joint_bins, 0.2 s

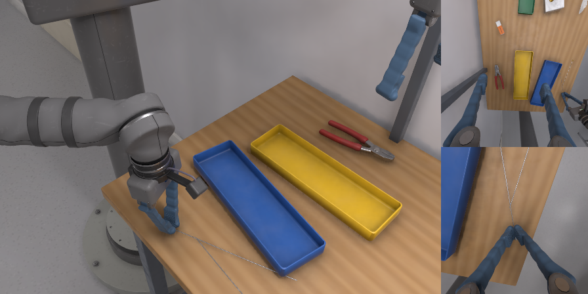R joints 68 17 -84 85 99 -101 56, 547 -17 13, 6 4 -100, 67 -74 1, 0. L joints 93 -15 70 63 -29 -140 18, 636 389 298, 0 0 -100, 20 -98 0, 124. Camera 1024 -98 691, -66 26 -71, 39 92 -2

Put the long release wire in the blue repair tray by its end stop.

127 138 124 149 128 128 147 0 128 128 128 128 128 128 128 255
